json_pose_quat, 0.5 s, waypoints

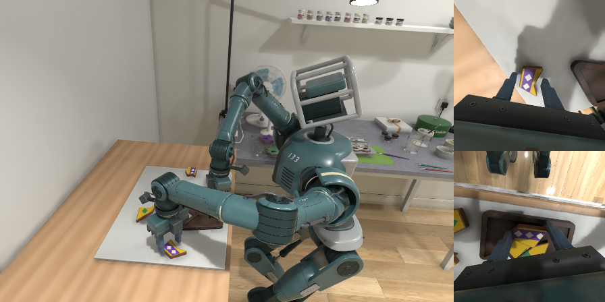R 365 79 48, 0 0 -100, -30 96 0, 69. L 506 273 41, 0 0 -100, -70 -71 0, 49. Base. Camera 383 867 695, -4 -87 -49, -100 2 6
{"right": {"position": [0.365, 0.079, 0.048], "rotation": [0.000, 0.150, -0.989, 0.002], "gripper": 0.069}, "left": {"position": [0.506, 0.273, 0.041], "rotation": [0.001, -0.925, 0.380, 0.001], "gripper": 0.049}, "base": [0.000, 0.000, 0.000]}

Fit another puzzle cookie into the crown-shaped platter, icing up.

{"right": {"position": [0.365, 0.079, 0.037], "gripper": 0.066}, "left": {"position": [0.506, 0.273, 0.030], "gripper": 0.037}, "base": [-0.001, 0.000, 0.000]}
